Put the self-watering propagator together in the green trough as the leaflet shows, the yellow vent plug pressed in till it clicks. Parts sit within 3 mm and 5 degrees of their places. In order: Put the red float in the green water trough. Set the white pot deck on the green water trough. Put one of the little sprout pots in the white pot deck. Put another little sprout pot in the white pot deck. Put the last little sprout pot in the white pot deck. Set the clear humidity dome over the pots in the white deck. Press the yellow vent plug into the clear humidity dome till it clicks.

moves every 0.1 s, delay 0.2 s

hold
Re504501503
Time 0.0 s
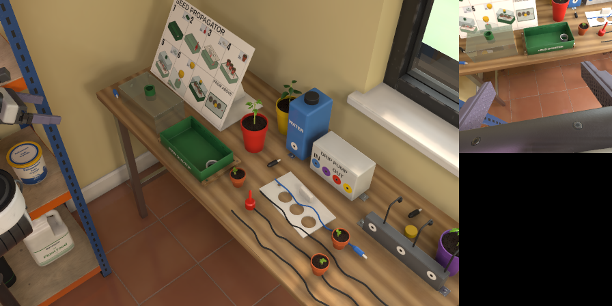C548 R381721491569556545561487422110e322776449

Re509503507
hold
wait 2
B502499501
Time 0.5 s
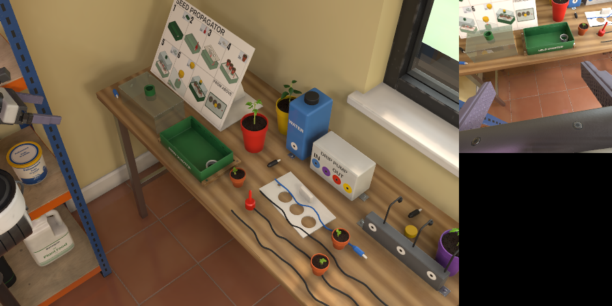C548 R381721491570556545561486422110e325777450

B510494505
B522487510
B535480516
B545475521
B551471524
B553470525
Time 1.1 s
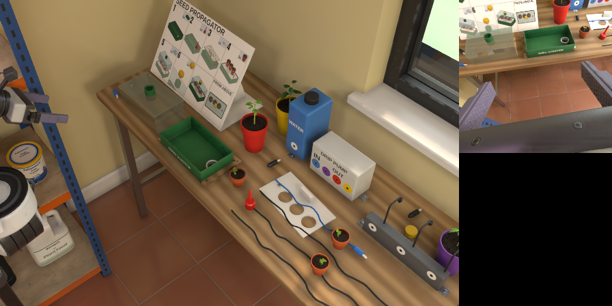C548 R387721492568556547563486424110e332777450

B552471525
B547474522
B538479518
B526485512
B513492507
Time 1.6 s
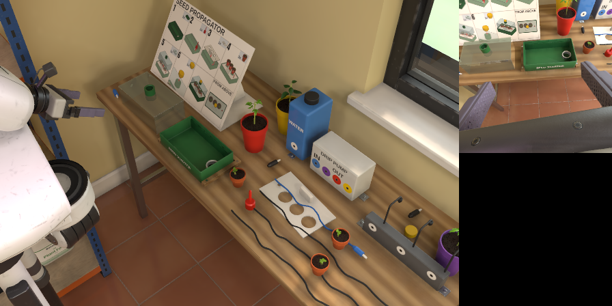C548 R405721496564556552569487429110e356777450

hold
hold
hold
hold
hold
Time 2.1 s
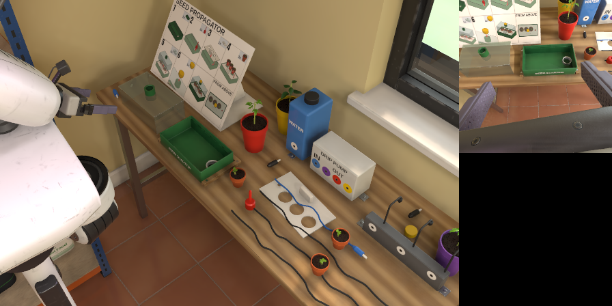C548 R412721498563556554571487431110e362777450

hold
R505486502e485482502
R512475504500500500460e477467506
R526483508498502503460e476464507
R541502513497505505460e482468506
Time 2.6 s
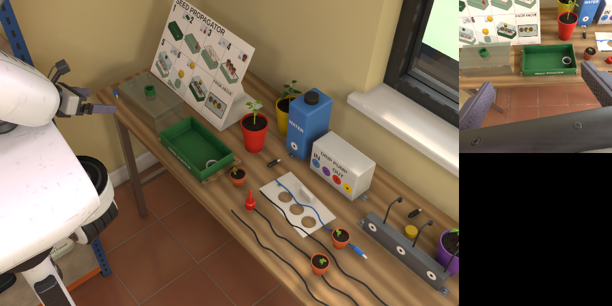C548 R413719498563556554571486431110e360774451

R548517515496506506460e486474505
R547524514496506506460e498483512
R546527512497506506460e510493520
R547529510497506506500
R547530506497506506500
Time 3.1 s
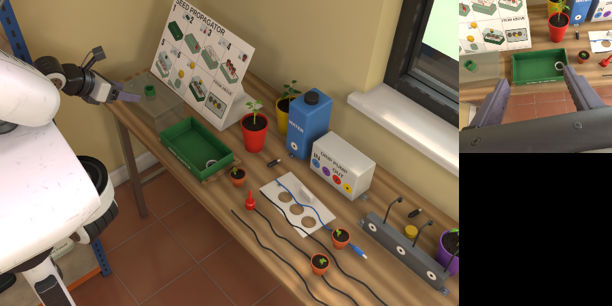C548 R432721504561565546567489427061e352759455

R547531503497506506500
R546532499497506507500
R545532495497506507500
R544532491497506507500
R543533487497506508500
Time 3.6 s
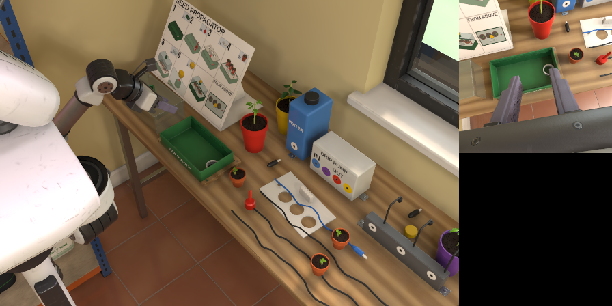C548 R457737507557574535560492420036e362758468

R541534483497507508500
R539534480497507508500
R537533477498506508500
R535532473498506508500
R533532470498507507500
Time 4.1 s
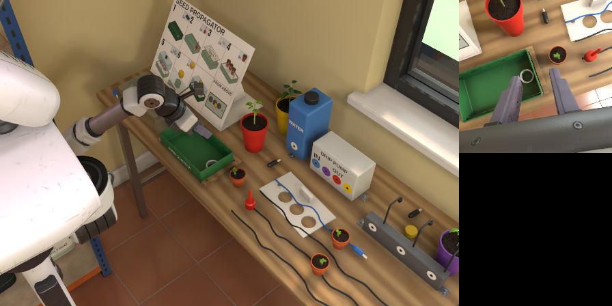C548 R479755500549584524551495414036e376757479

R531532468498506507500
R530531465498506507500e536507510
R527529465498506507500
R522525470499505506500
R516519477499504505500
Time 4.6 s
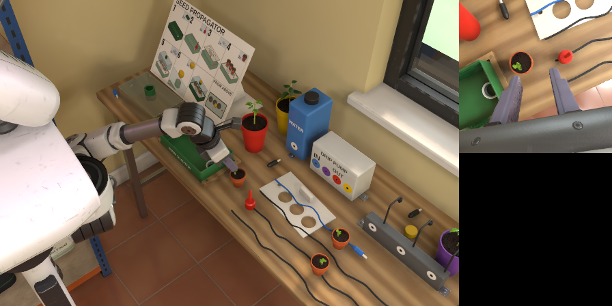C548 R496772485539591517542499409036e393759486

R509510487
hold
R500500499500500500500
R499500500
R501502500
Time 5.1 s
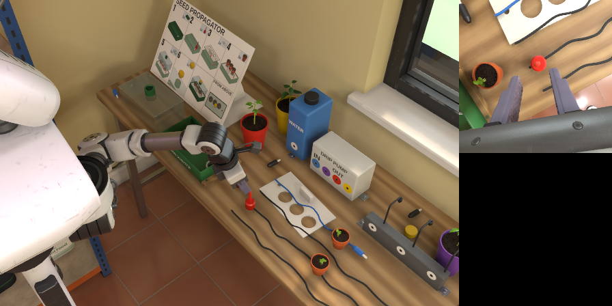C548 R504780475533593513537500407036e403760488

R506512502
R511523502
R512527502
R510523502
R505513502
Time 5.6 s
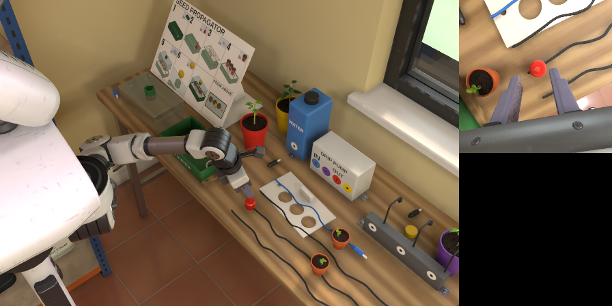C548 R507786475533593513537500407036e404762488

hold
hold
R500500500500500500471
hold
hold
hold
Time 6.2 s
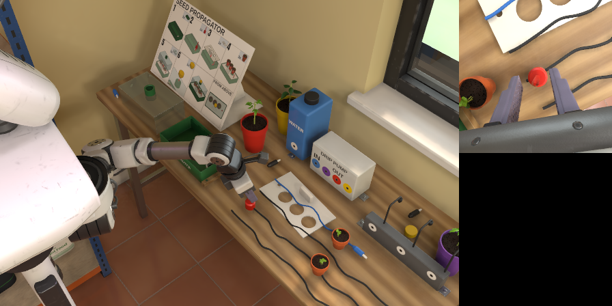C548 R509791476533593513537500407036e405764487

hold
hold
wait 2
R494485498
R487470497
R479461504e487487505
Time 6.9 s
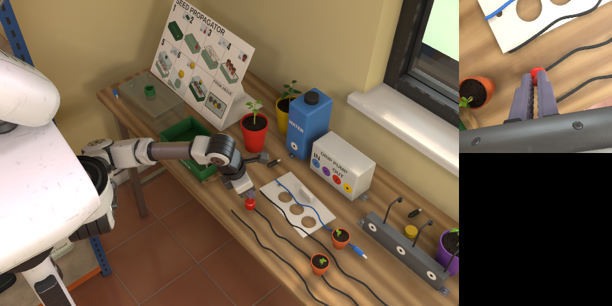C548 R509791476533593513537500407007e405764487

R473462514e477476506
R469470527e465470504
R468480537e460477497
R469489542e463492490
R470494544
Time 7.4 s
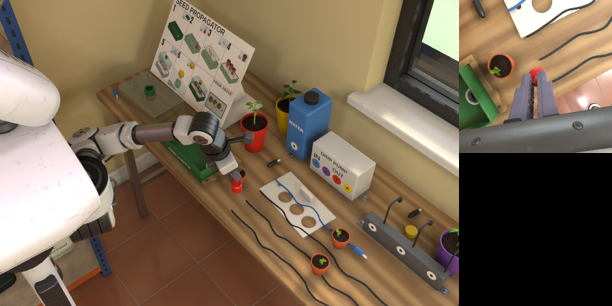C548 R499775479533593513537500407007e396754489

R471499546
R473501545
R478502538
R483502529
R491501516
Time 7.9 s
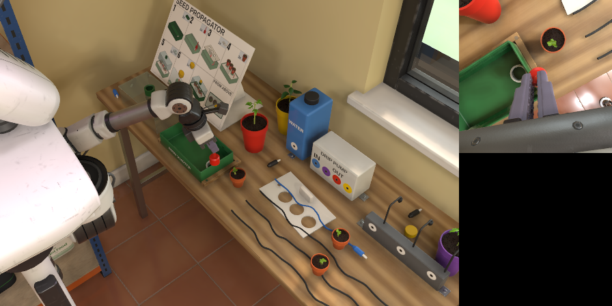C548 R482771504533593513537500407007e379751484

R497500506
hold
hold
R506510502
R511521505
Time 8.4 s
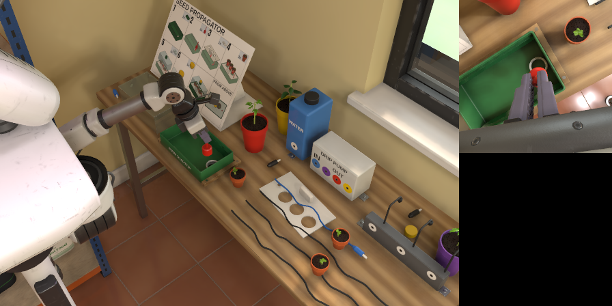C548 R477771512533593513537500407007e376750482

R510530504
R504531501
R500526500
R499520500
R500516500e499512494
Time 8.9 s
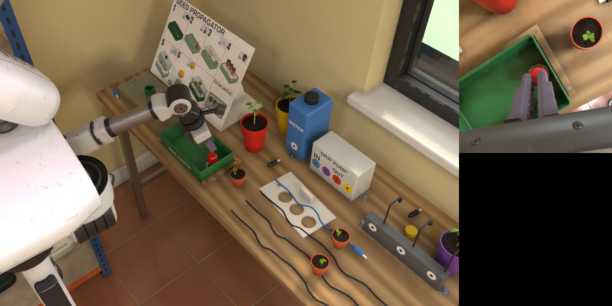C548 R480784513533594513537500407007e378755481

R500514500
hold
R500503500
hold
hold
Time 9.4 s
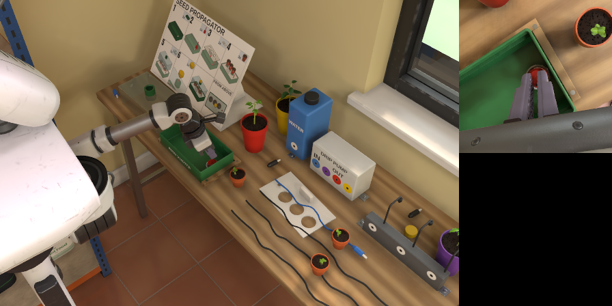C548 R480790513533593514537500407007e378760478

R500501500500500500517
hold
hold
hold
hold
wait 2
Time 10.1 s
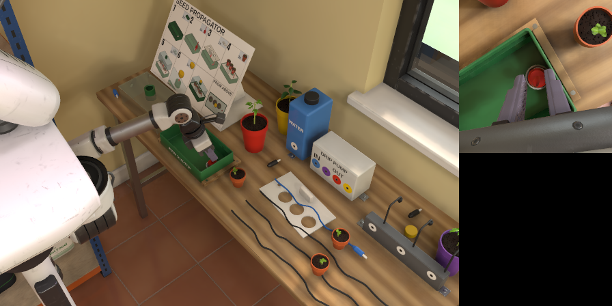C548 R480791513533593514537500407024e378760478

hold
R502484499
R506470497500500501540
R521470491500499502540
R537481483499498503540
R545494478497496506540
R546504477496495509540
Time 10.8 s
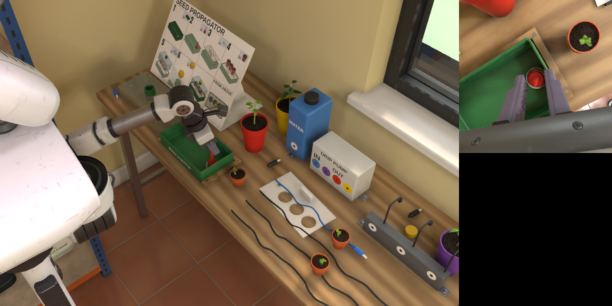C548 R484781511532594514538501407024e381755483

R547510476495494509500
R547513476496495508500
R547514477497496507500e559499506
R547514477497496507500
R547514477496495506500
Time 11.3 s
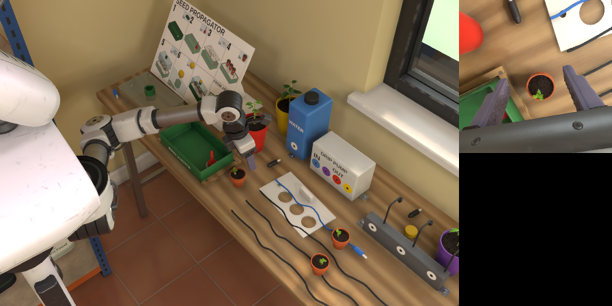C548 R506782501520598510545500411068e410748494

R547514477496495506500
R546514477496496506500
R545513477497496506500
R538511481497497505500
R529508486498498503500
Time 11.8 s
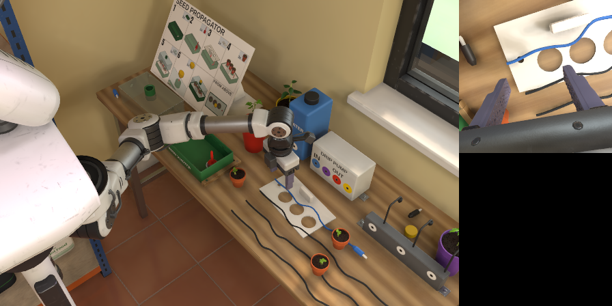C548 R531789488507600504552500415068e441747492

R515504493499498501500
R505501498
hold
hold
hold
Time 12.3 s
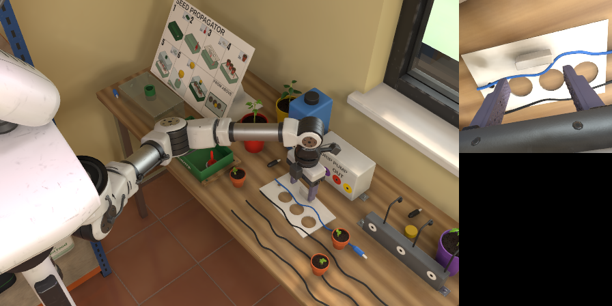C548 R546793481500600500556500417068e456745487

R507508503
R513516506
R512520505
R506518503
R502511501500500500500
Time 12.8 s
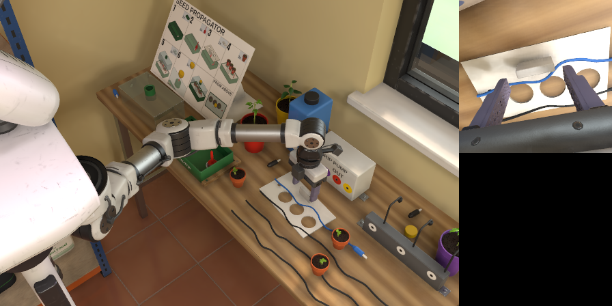C548 R548797482500600500556500417068e458746486

R500504500
hold
R500500500500500500460
R500500500500500500460
R500500500500500500460
hold
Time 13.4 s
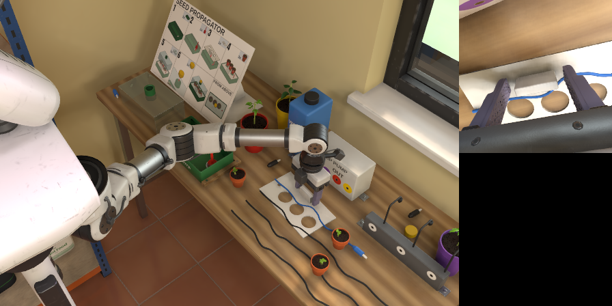C548 R550802483500600500556500417068e460748485

R500500500500500500460
R500500500500500500460
R500500500500500500490
R500500500500500500490
R500500500500500500490
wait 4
R494484496
R487468493e491494507
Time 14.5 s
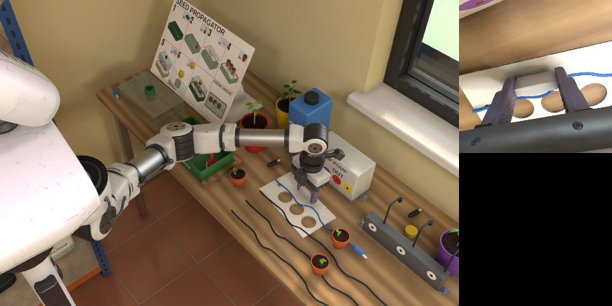C548 R550802483500600500556500417049e460748485

R478456492e483488512
R471456493500501500500e477475517
R469463496500504500500e471464520
R469473498499508501500e473469516
R475483499499513501500
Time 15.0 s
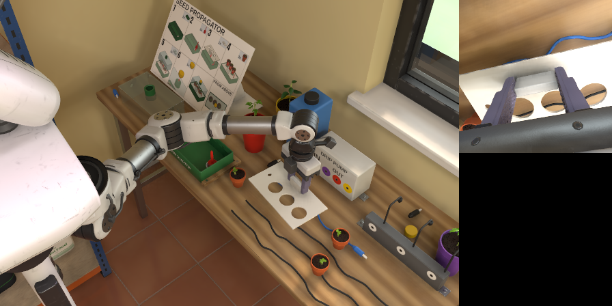C548 R542786480501600501556500417049e453742490

R481489500499518501500
R483492501499520500500e486491505
R483492501500520500500e484483506
R481492501500520500500e481483506
R480492501500519500500e480488505
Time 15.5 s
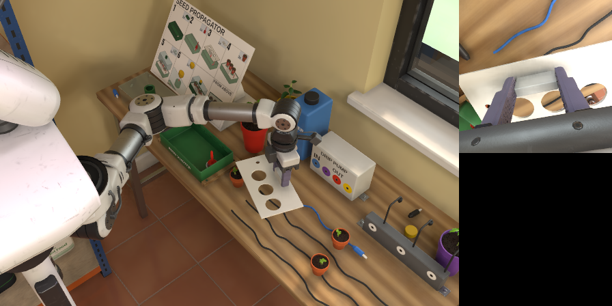C548 R529777480500600500530500405049e441732495

R479492502499519500500e479495504
R479492502499520500500
R477492502500520500500
R476493503500519500500
R476493504500519501500e477493502
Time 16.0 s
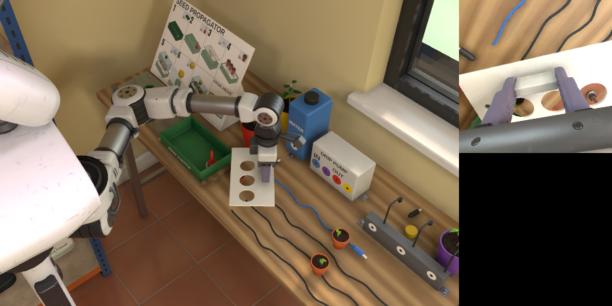C548 R518773480500600500494500400049e431727498

R476494504500520501500
R477495505500520500500e475483501
R478496506499519500500
R478497507499519500500
R479498507500520500500
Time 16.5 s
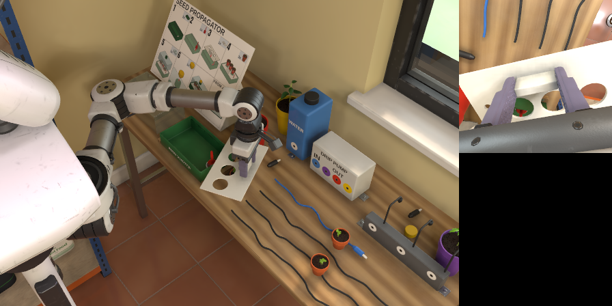C548 R505770483500600500459500409049e418723499

R480498508500520500500
R481498509500519501500
R481499510500519501500
R481500511500519500500
R482500511500520500500
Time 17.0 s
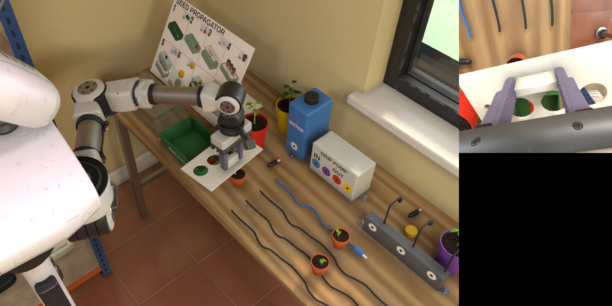C548 R495769487499600500430499429049e407722498

R483501511500520500500
R483501512500520500500
R483502512500519500500
R484502513500519500500
R485503513500520500500
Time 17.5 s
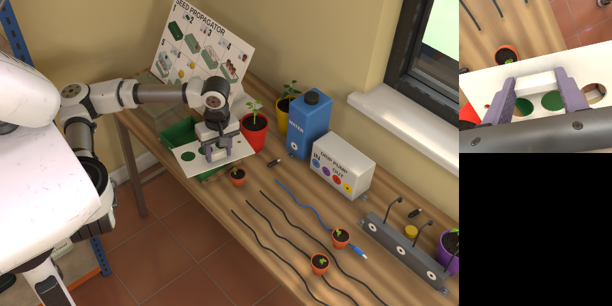C548 R485769493499600500409499459049e397723496

R485503514500520500500
R485503514500519500500
R485503515500519500500
R486504515500520500500
R486505515500520500500
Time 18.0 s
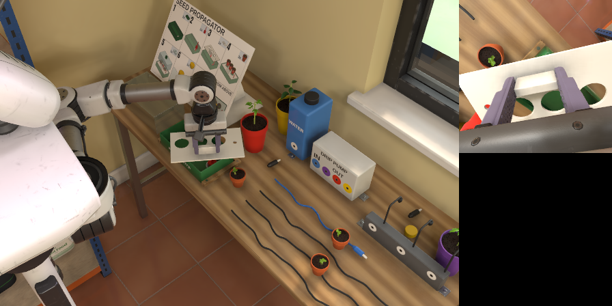C548 R477771500499600500400499493049e388724493

R486505515501520500500
R486505516501519500500
R487505517500519500500
R488505517500520500500
R488505517500520500500
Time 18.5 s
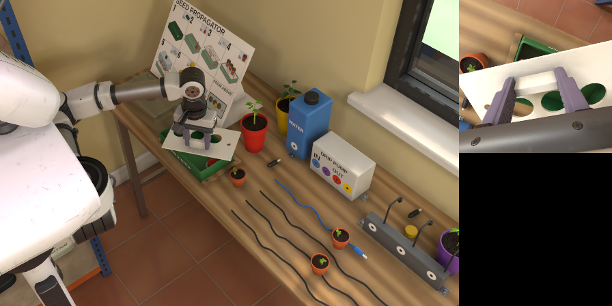C548 R469774508499600501404499528049e382725491

R488506517500520500500
R488506517500519500500e493506496
R488506517501519500500
R489506517501519499500
R490506514500516500500
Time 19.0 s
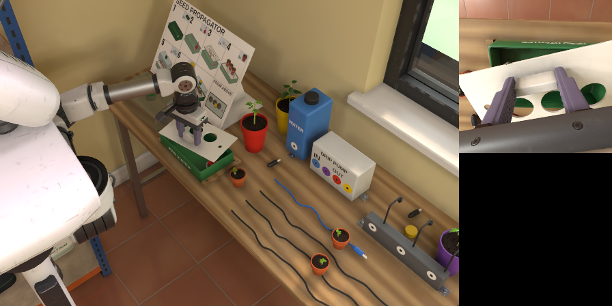C548 R463777517499600501420499560049e378727489

R493504511500512500500
R496501506500507500500
hold
hold
R500500500
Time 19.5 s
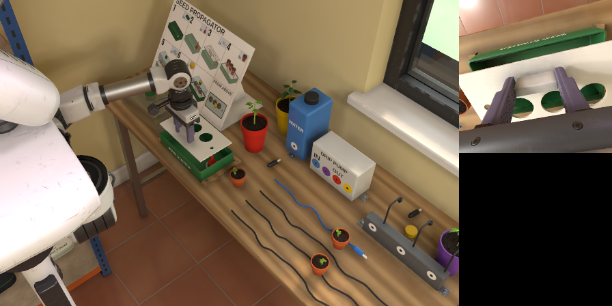C548 R459779523500600501436499577049e376727488

R500501500501500499500
R500503500501500496500
R499506500502500493500
R500515500501500494500
R501523500
R501521500
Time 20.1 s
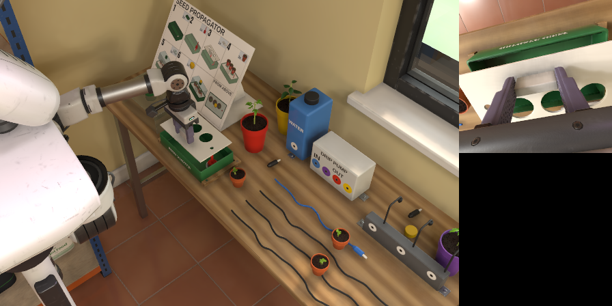C548 R459780523505600503436501577049e373730486

R500512500
R498506500
R497504500
R499505500500500502500
R500507500500500504500
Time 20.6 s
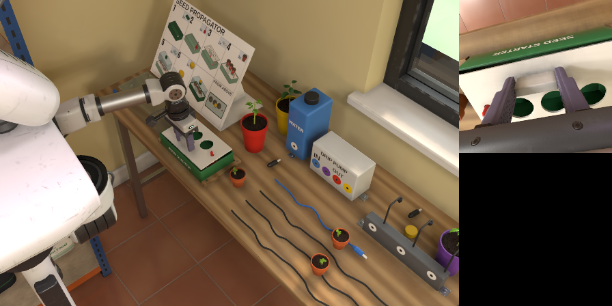C548 R459789523507600503436502577049e372734484

R501507500499500504500
R501506501499500503500
hold
R501501500
hold
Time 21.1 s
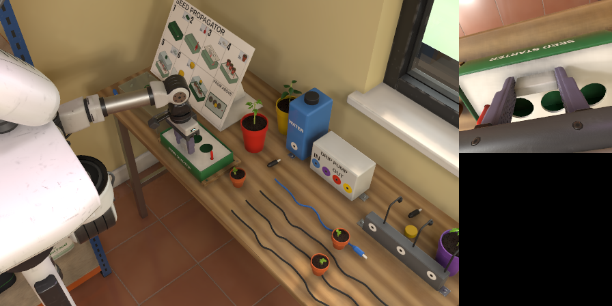C548 R458792523502600502436500577049e375734486

hold
R500500500500500500517
hold
hold
hold
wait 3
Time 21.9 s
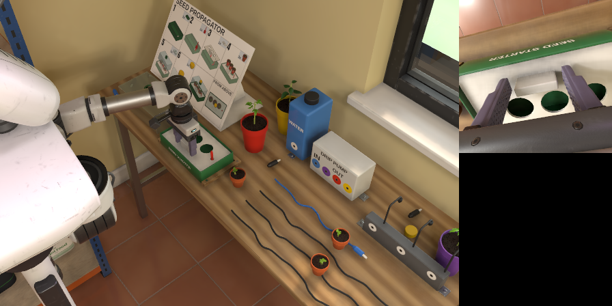C548 R459792523501600502436499577066e375734486

hold
R502484498
R504470495e502488503
R514466483e506489505
R524473471500501500500
R532482464502506497500
R534492462504510495500
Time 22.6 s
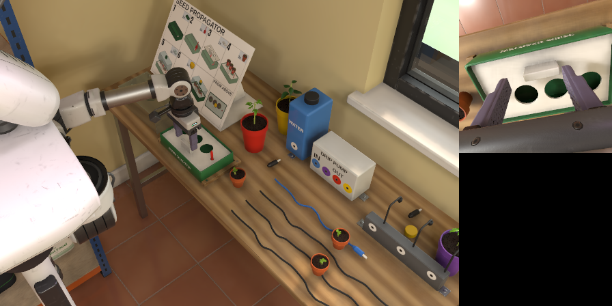C548 R461782520501600502436499577066e376730487

R536498461504511494500
R537501460503509494500
R537503459502508495500e524509509
R536504458502508495500
R537504458502508495500
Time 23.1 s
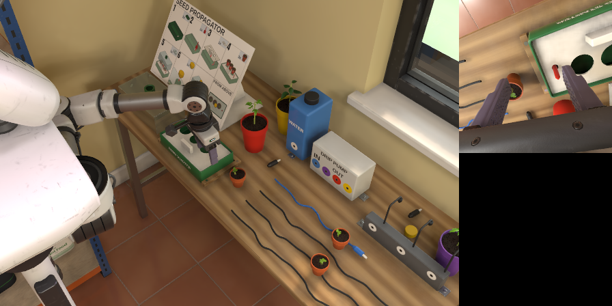C548 R477778502508599507446499584066e384729491

R537504459502508495500
R537504459502508496500e538507509
R536504458501507495500
R537503458501507495500
R537503459502508495500
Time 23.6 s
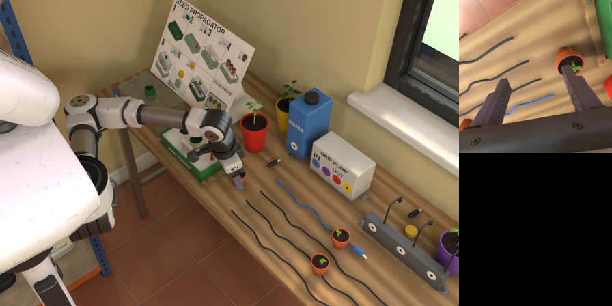C548 R499780478518598509460499592066e401733496

R536503458502508495500e546505501
R536504458501508495500e546508498
R537504458501507495500e547507496
R537504459501507495500e547507493
R537503459501508495500
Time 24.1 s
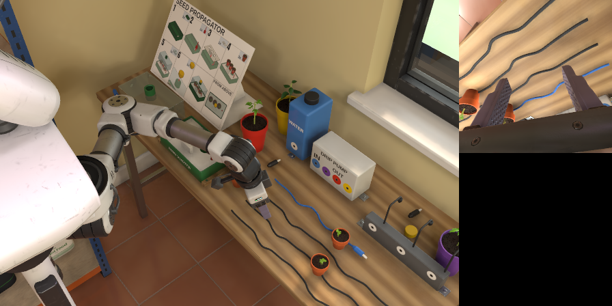C548 R518782456528596509473499596066e425735498

R536503458500508495500
R536503458500508494500
R535503460500507494500e540507484
R529503466500506496500
R522503474500505497500
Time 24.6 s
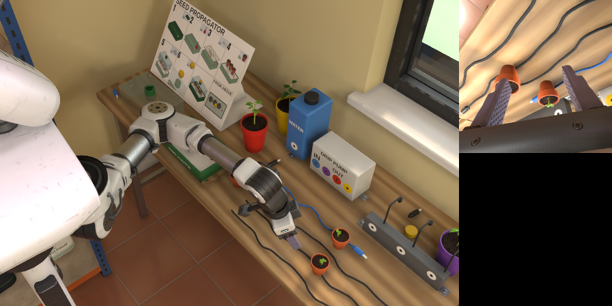C548 R538783434537593505487500599066e450737492

R512501486
hold
hold
R500500501
R501502500
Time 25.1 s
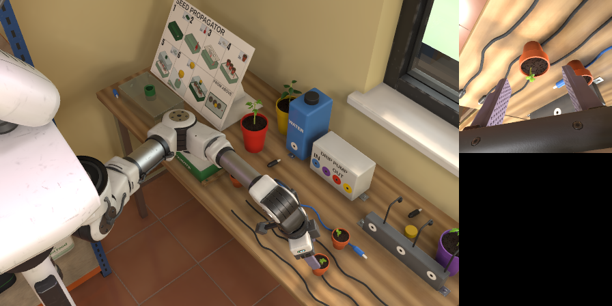C548 R548784423542591503494500600066e461738487

R506512500
R511522499
R512525500
R510521499
R506512500e502509496
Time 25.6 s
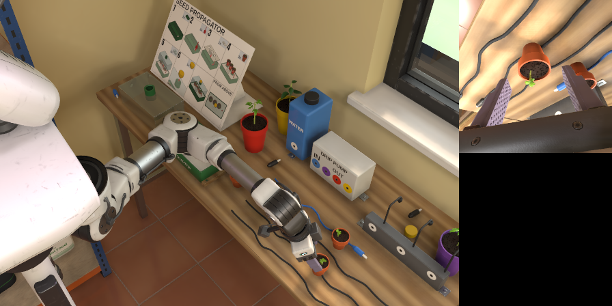C548 R549788423542591503494500600066e462740486

R502505500
hold
R499500500500500500479
hold
hold
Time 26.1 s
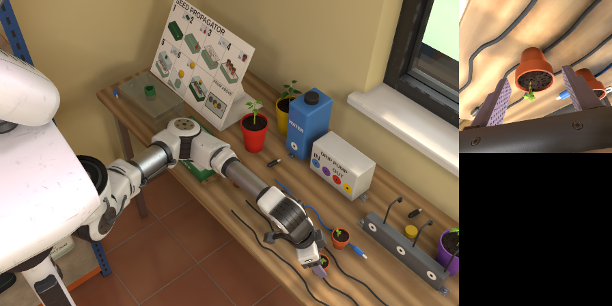C548 R553795423542591503494500600066e463744484

hold
hold
hold
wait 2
R498486506
R495473514500499500500
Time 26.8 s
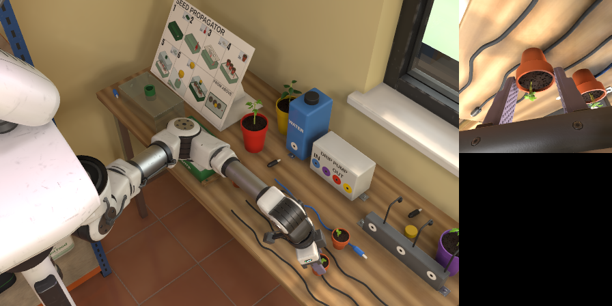C548 R553795423542591503494500600047e463744484

R491471524500494500500
R487479531500488500500
R484483540500485500500e474496513
R480484547500484500500
R477485549500483500500
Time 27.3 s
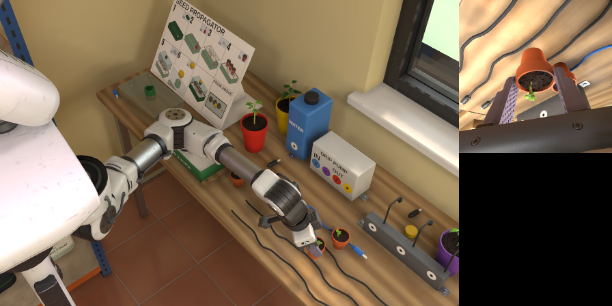C548 R549785431542591506485500599047e458738488

R476486550500483500500
R474487549500483500500e464496510
R472487549500482500500e462497509
R470489548500482501500e463498507
R469490548501483501500
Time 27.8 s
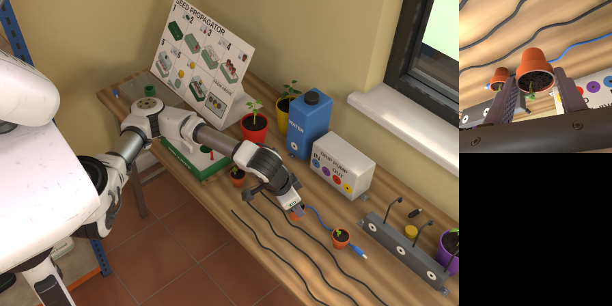C548 R537777457539591518456501590047e439735495

R468491546501483500500
R466492545500482500500
R464493544500482500500e462498500
R463493544500482500500e462501498
R461495542500482500500e464501496
